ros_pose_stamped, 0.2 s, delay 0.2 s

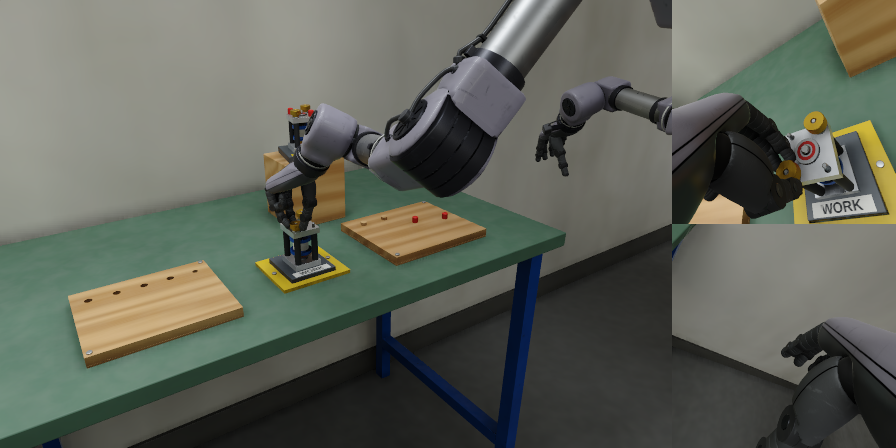R 612 -203 945, 4 -22 -98, 99 -12 7, 96, tips 15 -12 123, 26 105 124, 5 106 125, -16 106 122, -40 102 103. L 401 542 970, -1 0 -100, -84 -55 1, 16, tips 16 -32 124, 22 -63 125, 5 -63 125, -12 -42 56, -27 -39 52. Base. Camera -517 721 1365, 88 -25 -40, -28 -96 -3
right_pose: {position: {x: 0.6117, y: -0.2034, z: 0.9452}, orientation: {x: 0.745, y: 0.657, z: -0.056, w: 0.097}}
right_gripper: {position: 0.0960}
right_thumb: {thumb_x: 0.0150, thumb_y: -0.0121, thumb_z: 0.1231}
right_index: {index_x: 0.0259, index_y: 0.1054, index_z: 0.1244}
right_middle: {middle_x: 0.0050, middle_y: 0.1063, middle_z: 0.1253}
right_ring: {ring_x: -0.0161, ring_y: 0.1062, ring_z: 0.1217}
right_little: {little_x: -0.0397, little_y: 0.1020, little_z: 0.1032}
left_pose: {position: {x: 0.4014, y: 0.5421, z: 0.9695}, orientation: {x: 0.880, y: -0.475, z: -0.004, w: 0.002}}
left_gripper: {position: 0.0158}
left_thumb: {thumb_x: 0.0157, thumb_y: -0.0321, thumb_z: 0.1238}
left_index: {index_x: 0.0219, index_y: -0.0631, index_z: 0.1251}
left_middle: {middle_x: 0.0050, middle_y: -0.0626, middle_z: 0.1247}
left_ring: {ring_x: -0.0117, ring_y: -0.0420, ring_z: 0.0562}
left_little: {little_x: -0.0274, little_y: -0.0388, little_z: 0.0522}
base: {forward: 0.0000, left: 0.0000, turn_left: 0.000}

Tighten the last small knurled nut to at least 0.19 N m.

right_pose: {position: {x: 0.6120, y: -0.2035, z: 0.9453}, orientation: {x: 0.745, y: 0.657, z: -0.056, w: 0.097}}
right_thumb: {thumb_x: 0.0150, thumb_y: -0.0120, thumb_z: 0.1231}
right_ring: {ring_x: -0.0161, ring_y: 0.1062, ring_z: 0.1218}
left_pose: {position: {x: 0.4010, y: 0.5425, z: 0.9704}, orientation: {x: 0.760, y: -0.650, z: -0.002, w: 0.002}}
left_gripper: {position: 0.0011}
left_thumb: {thumb_x: 0.0197, thumb_y: -0.0705, thumb_z: 0.1039}
left_index: {index_x: 0.0199, index_y: -0.0420, index_z: 0.1162}
left_middle: {middle_x: 0.0050, middle_y: -0.0436, middle_z: 0.1147}
left_ring: {ring_x: -0.0115, ring_y: -0.0418, ring_z: 0.0563}
left_little: {little_x: -0.0273, little_y: -0.0394, little_z: 0.0512}
